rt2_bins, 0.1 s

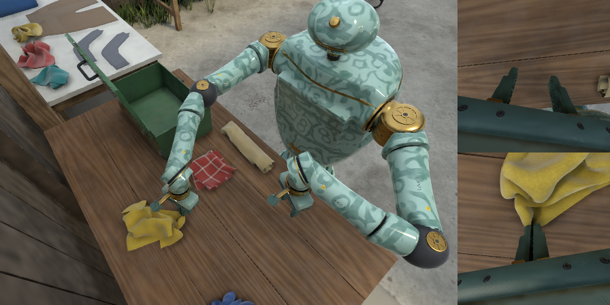R 651 -56 43, 11 4 -99, 32 -95 0, 2. L 389 173 118, -1 0 -100, -33 -94 0, 50. Base. Camera 737 328 863, -36 -47 -81, -78 62 -2

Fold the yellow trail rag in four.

0 117 134 130 127 131 122 255 133 134 128 128 128 123 139 128 128 128
